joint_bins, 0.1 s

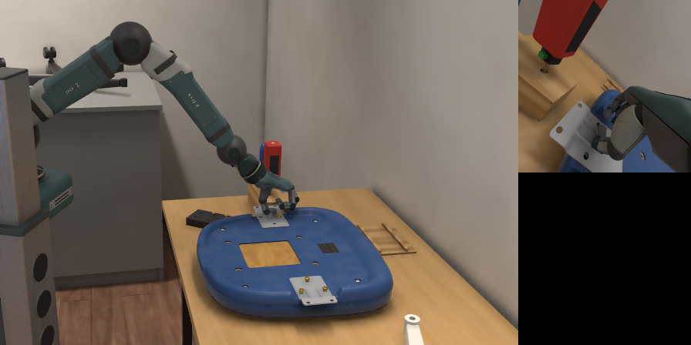R joints 65 47 98 -8 0, 345 -580 70, 5 -10 -99, 41 -90 11, 8, tips 18 31 106, 18 63 108, 6 44 73. Torso joints 560. Base. Camera -1284 -861 787, 92 19 -34, 21 -98 3

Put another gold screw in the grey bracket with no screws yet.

129 126 128 130 128 22 128 128 128 128 128 128 128 128 128 128 128 128 128
